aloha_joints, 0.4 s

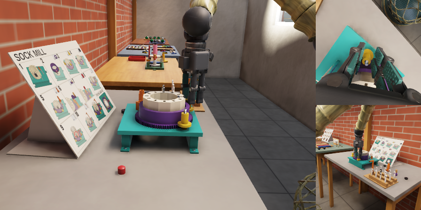R joints 138 29 41 126 -62 -53 42, 571 -93 114, -1 0 -100, -46 89 0, 26. Torso joints 545. Base. Camera 657 751 346, 3 -95 -30, -100 -4 3
[2.408, 0.499, 0.714, 2.197, -1.083, -0.926, 0.733, 0.23, 0.545, 0.000, 0.000, 0.000]

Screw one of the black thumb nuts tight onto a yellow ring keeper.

[2.463, 0.594, 0.716, 2.168, -1.043, -1.030, 0.619, 0.29, 0.545, 0.000, 0.000, 0.000]
